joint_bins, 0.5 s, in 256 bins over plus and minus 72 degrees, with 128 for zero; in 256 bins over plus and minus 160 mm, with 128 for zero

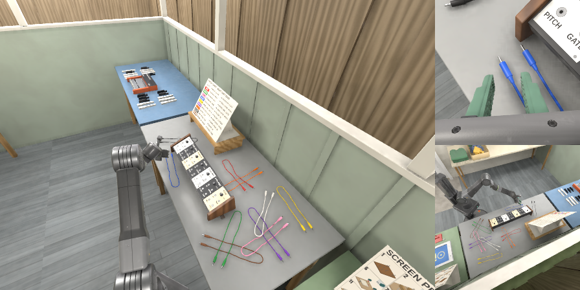R joints -37 63 63 -41 18 -126, 742 403 50, 62 21 -76, 33 -95 0, 32. Torso joints 461. Base. Camera -45 -315 1012, 70 30 -65, 41 -91 2

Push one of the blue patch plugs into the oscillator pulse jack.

128 129 128 127 128 129 75 128 128 128 128
